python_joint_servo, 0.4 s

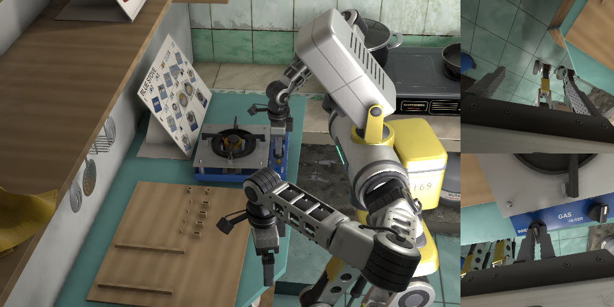R joints 46 118 -78 137 -96 57 36, 196 -415 108, 0 1 -100, -22 -98 -1, 11. L joints 146 59 -125 121 -60 90 -127, 340 250 321, 0 0 -100, 0 -100 0, 110. Torso joints 413. Base. Camera 468 1188 1338, -6 -79 -61, -99 11 -5
right.servo_j([0.804, 2.054, -1.353, 2.386, -1.683, 0.994, 0.623])
right.gripper.move(0.011)
left.servo_j([2.546, 1.032, -2.184, 2.107, -1.051, 1.575, -2.215])
left.gripper.move(0.110)
torso.move(0.413)
base.move(0.000, 0.000, 0.000)

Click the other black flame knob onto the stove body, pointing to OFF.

right.servo_j([0.798, 2.046, -1.363, 2.384, -1.701, 0.985, 0.634])
right.gripper.move(0.000)
